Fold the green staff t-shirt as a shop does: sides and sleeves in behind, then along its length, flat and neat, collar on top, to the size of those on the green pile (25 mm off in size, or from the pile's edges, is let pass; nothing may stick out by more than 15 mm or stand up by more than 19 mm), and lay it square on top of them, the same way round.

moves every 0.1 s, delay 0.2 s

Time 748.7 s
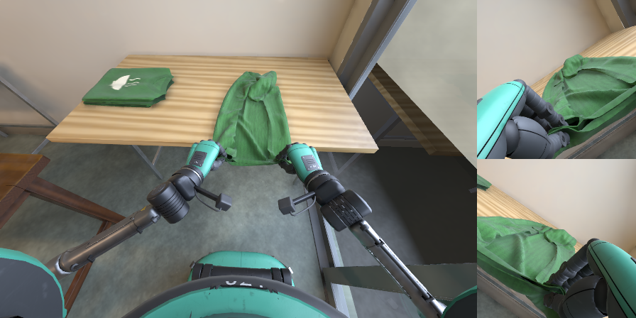C555 R532600321479582553489444582000t515537625i521553626m502550625r487547622l473549609e596590208 L487600322526582551482556419000t517461624i522448626m503454625r488453622l472452609e397586235 E503546

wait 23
Rt506542476
R500501499t504537481i497477489m503491495r500503500l499503501 L500501499501500500500t503465481i497522489m502506495r500497501l499497500
R500503499501500500500t501514494i499495497m502506499r499511501l497512501 L500503499t500487493i499503498m500490500r499488501l498487501
R500505499t500488500i500516500m501520500r499522502l498523501 L499505499501500500500t499513500i499484500m500477501r499479501l499475501
R501506499501500500500t499480500i499521499m501522500r500524501l500522500 L499506499t498522501i499479500m500475501r500479500l501475500
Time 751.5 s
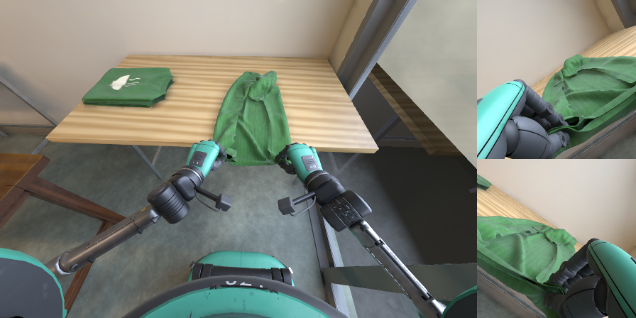C555 R532600320479582553489444582000t516538624i522554627m502552626r487551622l472553610e596590208 L487600322526582551482556419000t517460624i522446627m504451625r487449622l471448610e397586235 E503546

R501506498501500500500t500477500i499521498m502520499r501515499l501513499 L499506498501500500500t499526502i499479499m501480500r501487499
R501506498501500500500t500487500i499512499m501509500r501509498l502508499e500499495 L500506498t499514501i500488499r501490499
R500506498501500500500t500497500i500503500l501505499e499499495 L499506498501500500500t500504500i500497499m500496500l501498499
R501507499501500500500e498500495 L499506499t500499500
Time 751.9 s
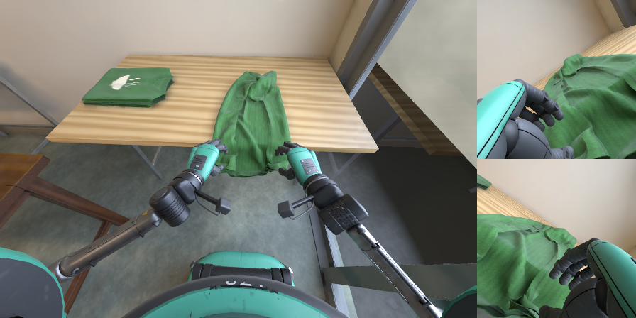C555 R532602320479581554489443581043t515517624i521576625m504576625r487573622l472574610e595589205 L487602322526581552482557420043t515483625i521424626m504426625r488428622l472423610e397586233 E503546

R500505499e497500495 L499505499501500499500
R500504499501500500500e498500496 L500505499
L500502500501500500500
hold
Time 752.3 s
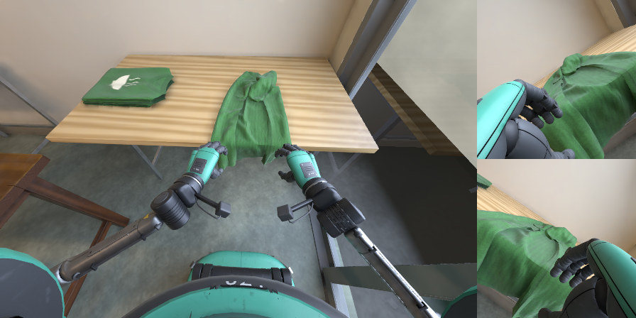C555 R532605320479580555489442580042t515518624i521575626m504576625r487576622l472578609e594589204 L487605321526580553483558421042t515482625i521425625m504424626r488424622l473423609e397586231 E503546

hold
hold
hold
hold
